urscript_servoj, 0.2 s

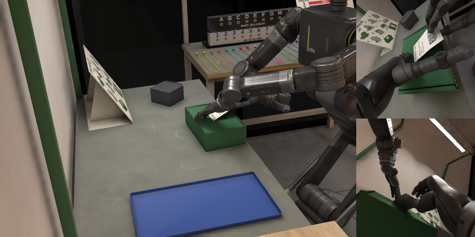R joints 45 18 -92 107 114 98 -90, 463 -14 977, 94 -11 -31, 31 -4 95, 11, tips 15 34 124, 21 61 125, 4 61 126, -12 61 121, -27 64 109. L joints 89 24 -102 65 120 -50 -49, 572 62 917, 0 2 -100, -23 97 2, 96, tips 122 -3 33, 26 -142 99, 5 -157 97, -17 -143 99, -37 -121 88. Torso joints 317. Base. Camera 1193 1300 1646, -31 -84 -44, -92 38 -6
servoj([0.7779, 0.3152, -1.6056, 1.8644, 1.9836, 1.7031, -1.5748]) # right
rq_move(225) # right
set_thumb([0.015, 0.034, 0.124]) # right
set_index([0.021, 0.061, 0.125]) # right
set_middle([0.004, 0.061, 0.126]) # right
set_ring([-0.012, 0.061, 0.121]) # right
set_little([-0.027, 0.064, 0.109]) # right
servoj([1.5492, 0.4213, -1.7721, 1.1308, 2.0889, -0.8792, -0.8497]) # left
rq_move(0) # left
set_thumb([0.122, -0.003, 0.033]) # left
set_index([0.026, -0.142, 0.099]) # left
set_middle([0.005, -0.157, 0.097]) # left
set_ring([-0.017, -0.143, 0.099]) # left
set_little([-0.037, -0.121, 0.088]) # left
set_torso([0.317])
set_base([0.000, 0.000, 0.0000])

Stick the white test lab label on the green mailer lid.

servoj([0.7779, 0.3145, -1.6068, 1.8652, 1.9820, 1.7042, -1.5754]) # right
rq_move(220) # right
set_thumb([0.015, 0.032, 0.125]) # right
servoj([1.5520, 0.4168, -1.7784, 1.1270, 2.0853, -0.8837, -0.8413]) # left
set_thumb([0.122, -0.001, 0.032]) # left
set_index([0.027, -0.146, 0.094]) # left
set_middle([0.005, -0.158, 0.097]) # left
set_ring([-0.018, -0.138, 0.104]) # left
